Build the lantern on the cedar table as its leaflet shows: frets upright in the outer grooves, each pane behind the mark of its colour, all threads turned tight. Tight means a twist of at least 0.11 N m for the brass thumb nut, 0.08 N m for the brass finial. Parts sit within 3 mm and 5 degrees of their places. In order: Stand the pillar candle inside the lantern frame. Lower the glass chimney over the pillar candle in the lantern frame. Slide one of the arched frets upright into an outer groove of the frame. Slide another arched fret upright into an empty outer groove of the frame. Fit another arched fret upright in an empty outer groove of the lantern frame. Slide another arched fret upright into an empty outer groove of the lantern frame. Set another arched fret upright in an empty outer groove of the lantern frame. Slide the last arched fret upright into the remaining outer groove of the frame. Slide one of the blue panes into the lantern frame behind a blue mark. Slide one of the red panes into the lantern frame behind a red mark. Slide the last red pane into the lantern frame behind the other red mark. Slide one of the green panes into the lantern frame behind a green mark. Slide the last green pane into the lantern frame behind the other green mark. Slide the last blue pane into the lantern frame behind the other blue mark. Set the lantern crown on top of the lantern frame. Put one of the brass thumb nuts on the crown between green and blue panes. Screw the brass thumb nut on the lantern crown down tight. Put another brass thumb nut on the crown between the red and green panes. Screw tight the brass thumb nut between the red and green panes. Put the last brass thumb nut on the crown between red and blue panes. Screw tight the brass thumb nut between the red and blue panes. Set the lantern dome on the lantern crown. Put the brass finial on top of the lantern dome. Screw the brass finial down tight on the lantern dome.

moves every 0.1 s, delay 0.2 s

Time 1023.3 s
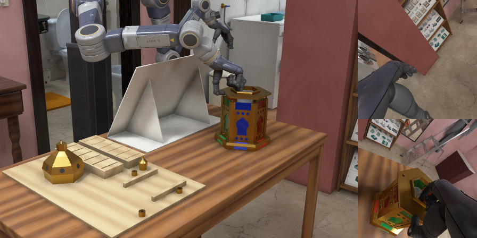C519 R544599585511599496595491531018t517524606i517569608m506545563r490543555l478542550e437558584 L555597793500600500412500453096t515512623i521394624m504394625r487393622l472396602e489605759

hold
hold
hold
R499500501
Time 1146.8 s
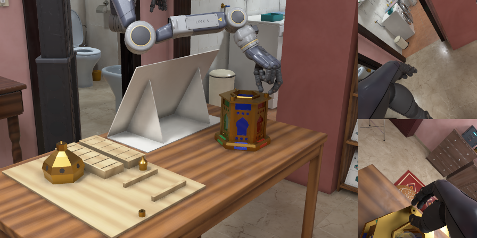C519 R572593586499600499594500467018t515530624i523563626m506563625r490541563l478540557e471553579 L478551789500600500452500412096t515512623i521394624m504394625r487393622l472396602e442559725

R499499497501452500500r500500502l501500501
R499500498501451500500r500499501
R500500498501451501500r500499501
R500500498501451501500l500499501
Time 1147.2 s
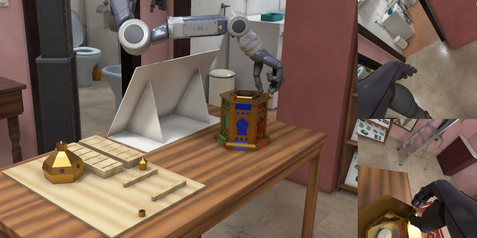C519 R572593586500600499593501537017t515530624i523563626m506563625r490541565l478540559e474549569 L478551789500600500452500412096t515512623i521394624m504394625r487393622l472396602e442559725

R500500499501451501500
R500502500501456500500
R500502501501466500500
R498502501501477500500
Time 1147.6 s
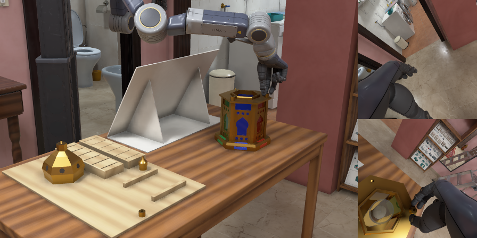C519 R572595586499600499544501590017t515530624i523563626m506563625r490540566l478539560e491535566 L478551789500600500452500412096t515512623i521394624m504394625r487393622l472396602e442559725

hold
R498500500500497500500
hold
R499499499
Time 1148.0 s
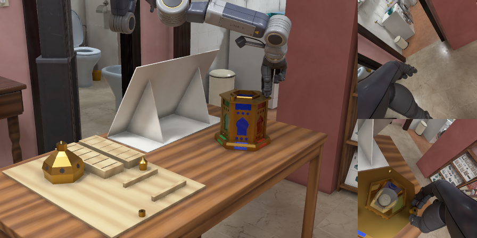C519 R573596586500600500518500598017t515530624i523563626m506563625r490540566l478539560e498528569 L478551789500600500452500412096t515512623i521394624m504394625r487393622l472396602e442559725

hold
hold
Rt500504500i500494500m500495500
R498499500
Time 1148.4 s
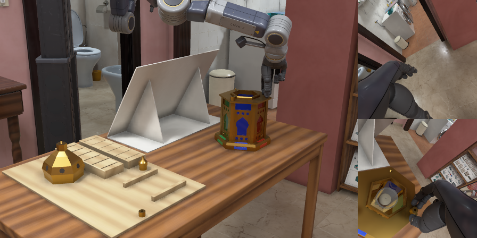C519 R573596586500600500518500598017t515530624i523563626m506563625r490540566l478539560e499528570 L478551789500600500452500412096t515512623i521394624m504394625r487393622l472396602e442559725

Rt500504500i500494500m500495500
Rt500499500i500493499m500495499
Ri500499499m500495500
Rt501502499i500497499m500499499
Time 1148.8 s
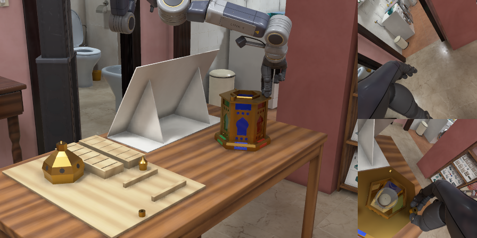C519 R572596586500600500518500598009t514533624i524557626m506558626r490540566l478539560e498528570 L478551789500600500452500412096t515512623i521394624m504394625r487393622l472396602e442559725

Rt501507498i499496498m500498498r500500499l501500499
Rt501510498i499494499m500497498r500500497l501500497
R498499499500507500500t501508498
R498499500500520500500i499495498r500500497l501500497
R498500500500530500500r500500497l501501497
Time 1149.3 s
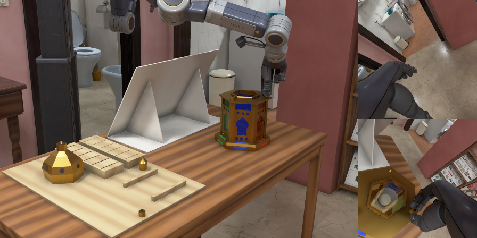C519 R573596586499600500519501598007t515534624i524556626m506557625r490540564l479539558e497529569 L478551789500600500452500412096t515512623i521394624m504394625r487393622l472396602e442559725

R498500500500540499500t502508498i498495498m499495498
R498500501500549499500t502510497i498494498r500500497l500500498
R498499501500551499500m500494497r500501497l500500498e461533516
R499499501500550499500l500500498
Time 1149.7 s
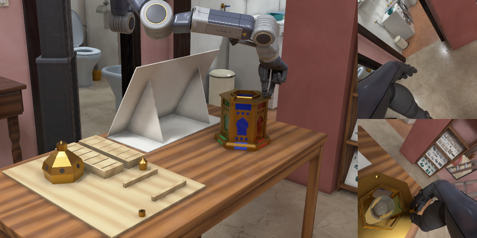C519 R572596586499600499564501577007t514534624i524556625m506557625r490540561l479540555e479544567 L478551789500600500452500412096t515512623i521394624m504394625r487393622l472396602e442559725

R499499501500549500500r500501497l500501498
R499499502500547500500t503510497r500501498e489515530
R500499502500547499500e497513540
R500498501499551500500e506508546
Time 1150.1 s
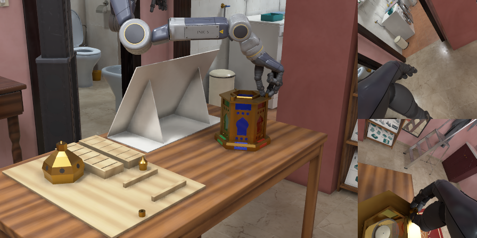C519 R572596586499600500599501513007t514534624i524556626m507557625r490541558l479540552e470553578 L478551789500600500452500412096t515512623i521394624m504394625r487393622l472396602e442559724

R499498501499556500500r500501499l500501499e516500546
R499499502499557500500
R500499502499556500500
R500499501499555500500
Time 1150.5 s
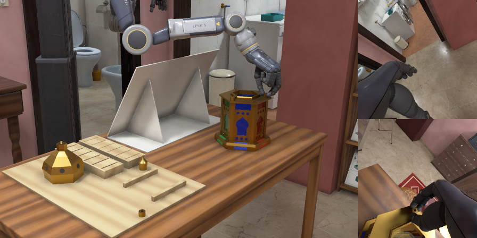C519 R572596586500600501579501439007t514534624i524556626m507557625r490542557l478541551e475554595 L478551789500600500452500412096t515512623i521394624m504394625r487393622l472396602e442559724

R500499501499554500500
R500498501500548501500
R500498502500541501500
R500498502500531501500
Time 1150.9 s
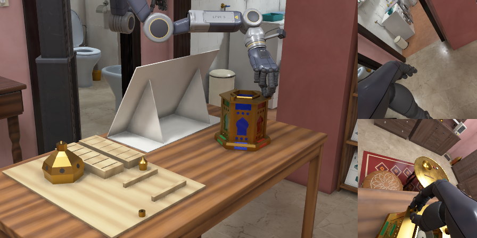C519 R572596586501600500510500401007t514534624i524555625m507556625r490542556l478541551e493542603 L478551789500600500452500412096t515512623i521394624m504394625r487393622l472396602e442559724

R499498502500516500500
hold
hold
hold
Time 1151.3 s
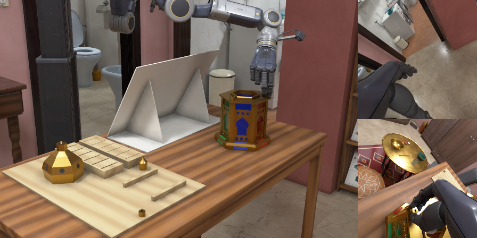C519 R572596586500600499473499404007t514534624i524555625m507557625r490542556l478541551e502532605 L478551789500600500452500412096t515512623i521394624m504394625r487393622l472396602e442559724

R500498501t503509498m499495498r499501500
R500498501501497500500t501504499i500498499m500498499r500501500
R500496501501491500500t500499500i500501500m500501500r500499500
R500494501500483500500t500498500i500502500m501502500r500499500
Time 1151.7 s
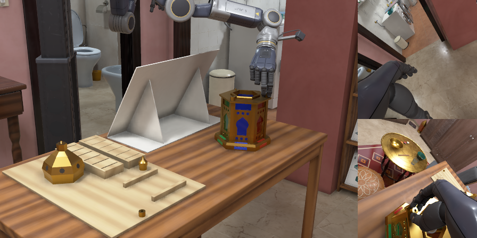C519 R573596586500600499474500403007t514534624i524556625m506557625r490542556l478541551e502532605 L478551789500600500452500412096t515512623i521394624m504394625r487393622l472396602e442559724

R500493501500471500500t500496500i499503500m500503500
R499495501500461501500m500502499
R497498500500454501500t500499500
R497499500500449500500t501500500i500504500m500502500r500500503l500500503
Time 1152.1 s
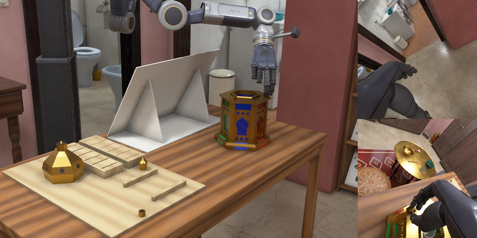C519 R573594586500600500507500400013t514532624i524558626m507560625r490542556l478541551e490544602 L478551789500600500452500412096t515512623i521394624m504394625r487393622l472396602e442559724

R497499500500447500500r500499504l500499503
R498500499500447500500r500499508l501498506
R499500499500448500500l500499504
R499500499500450500500l500500503
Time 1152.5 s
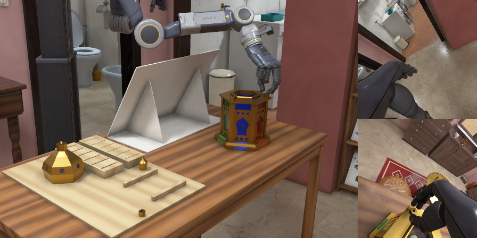C519 R572593587499600500574500432016t514531624i523562626m507562625r490541560l478541554e474555595 L478551789500600500452500412096t515512623i521394624m504394625r487393622l472396602e442559724

R499500499501452500500r500500502l500500502
R499500499501452500500
R499499499501452500500e513491477
R499500499501450500500r500500501l501500501
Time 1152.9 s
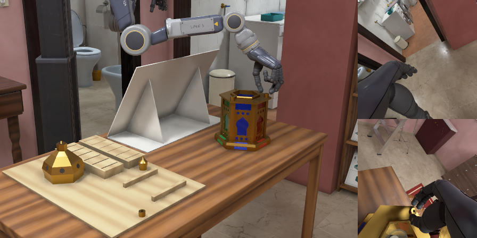C519 R572593586499600499600501500017t514531624i523563626m507562625r490540565l478540558e471555589 L478551789500600500452500412096t515512623i521394624m504394625r487393622l472396602e442559724

R499500498501447501500
R499500498501447501500
R499501498501450501500
R499503499502457501500
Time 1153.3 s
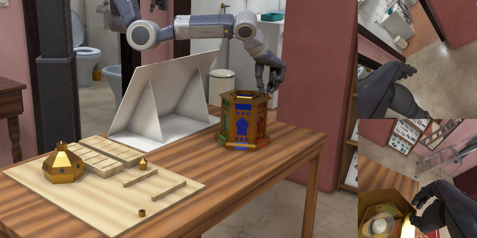C519 R572594586500600498572501569017t514531624i523563626m507562625r490540566l479540559e483546578 L478551789500600500452500412096t515512623i521394624m504394625r487393622l472396602e442559725

R499504500501466500500
R498503500501478500500
hold
R498498500500498500500
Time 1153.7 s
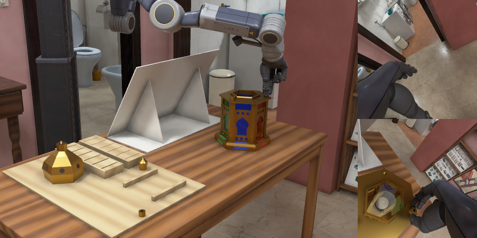C519 R573596586500600499522501598017t514531624i523563626m507562625r490540566l479540559e498531575 L478551789500600500452500412096t515512623i521394624m504394625r487393622l472396602e442559724

hold
hold
Rt501504501i500494500m500495500
hold
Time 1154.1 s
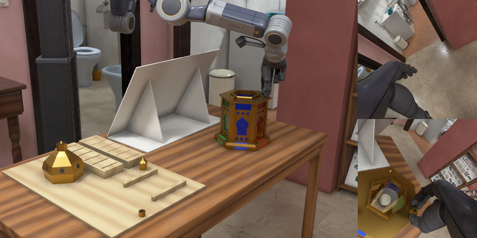C519 R572596586500600500518500598017t514531624i523563626m507562625r490540566l479540559e499530575 L478551789500600500452500412096t515512623i521394624m504394625r487393622l472396602e442559724

Rt500504500i500494500m500495500
Rt500501500i500494500m499495500
Rt500505499i500497499m499498499
R498500500t501512497i499495498m499496498r500500498l500500499
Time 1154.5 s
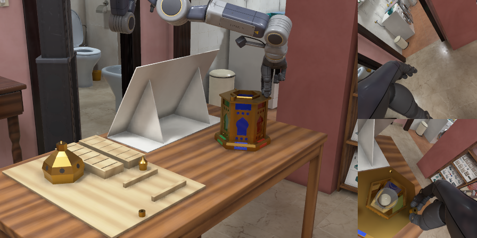C519 R572596586500600500518500598010t515533625i524558626m507558626r490540566l479540559e499530575 L478551789500600500452500412096t515512623i521394624m504394625r487393622l472396602e442559724

Rt502518494i498494497m500494497r500500497l500500497
Rt502520493i498493497m500493496
R499499500500508500500i498491497m500492496r500500497
R498499501500522500500r500500497l501501498
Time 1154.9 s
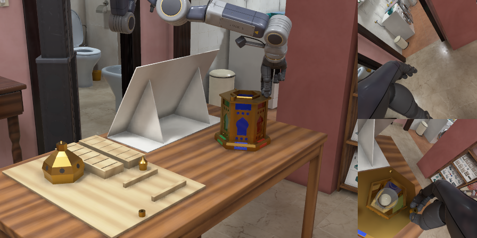C519 R572596586500600500518500598006t515535625i523556626m506557625r490540564l479540557e499530575 L478551789500600500452500412096t515512623i521394624m504394625r487393622l472396602e442559724

R498499501500534499500l501501498
R498500501500544499500r500500497l500501498
R499500501500551500500
R499499502500553500500r500500497l500500498
